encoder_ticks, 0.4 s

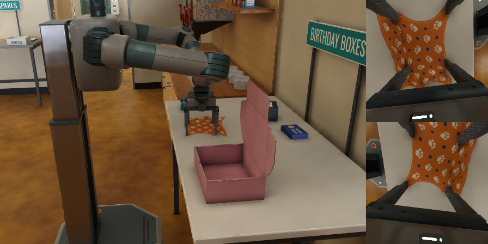R joints 83 17 -112 109 75 -69 11, 486 -19 813, 0 1 -100, 100 -9 0, 126. L joints 83 31 -112 113 74 -69 -8, 504 127 813, 0 0 -100, -100 7 0, 116. Torso joints 743. Base. Camera 254 -1580 1474, 9 93 -36, 100 -10 -1
2996,2242,771,3290,2901,1261,2175,126,2993,2403,775,3334,2885,1260,1956,116,743,0,0,2048

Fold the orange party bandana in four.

3001,2250,767,3292,2906,1259,2144,119,2990,2402,778,3343,2879,1255,1985,110,743,0,0,2048
